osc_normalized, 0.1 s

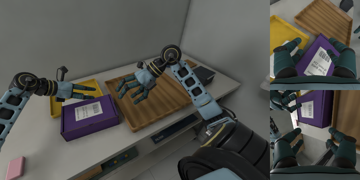R 422 -264 167, 29 64 -71, -17 -70 -70, 69, tips 19 -43 131, 19 43 131, -19 43 131, -19 -43 131. L 595 -154 128, 3 -80 -61, -91 -27 31, 69, tips 19 43 131, 19 -43 131, -19 -43 131, -19 43 131. Base. Head -39 41. Camera 119 -56 521, 58 -47 -66, -63 -78 0

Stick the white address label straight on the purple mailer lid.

[0.000, 0.000, 0.000, 0.000, 0.000, 0.000, -0.26, 0.000, 0.000, 0.000, 0.000, 0.000, 0.000, 0.000, 0.000, 0.000, 0.000, 0.000, 0.000, -0.013, -0.006, -0.052, 0.000, 0.000, 0.000, -0.24, 0.000, 0.000, 0.000, 0.000, 0.000, 0.000, 0.000, 0.000, 0.000, 0.000, 0.000, 0.000, 0.000, 0.000, 0.000, 0.000, 0.000]
